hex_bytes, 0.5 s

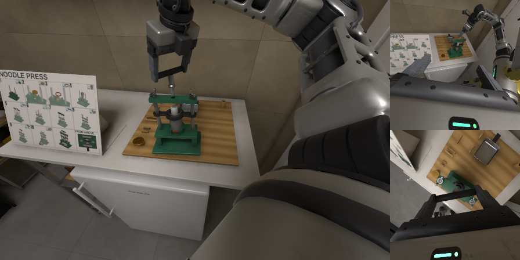R -70 153 406, -23 94 26, 74 0 67, 89. L -372 -92 9, 45 49 75, 86 0 -51, 110. Base. Head -42 43. Camera 465, 0 68 73, 100 0 0

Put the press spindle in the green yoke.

7D8801883800800800479800800800800800800000800800800800800
